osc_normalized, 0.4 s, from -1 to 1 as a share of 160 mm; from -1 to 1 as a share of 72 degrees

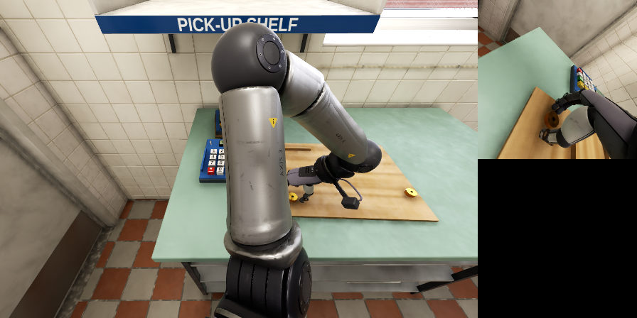R 59 -403 24, 0 0 -100, 100 7 0, 38, tips 13 14 105, 20 64 105, 6 65 105, -9 34 55. Base. Head -67 45. Camera 81 -77 459, 28 -65 -70, -92 -39 0

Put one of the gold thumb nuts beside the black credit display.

[0.000, 0.000, 0.000, 0.000, 0.000, 0.000, 0.55, 0.000, 0.039, 0.000, 0.000, -0.035, 0.000, -0.006, -0.047, 0.001, 0.000, 0.000, 0.000, 0.000, 0.000, 0.000, 0.000, 0.000]
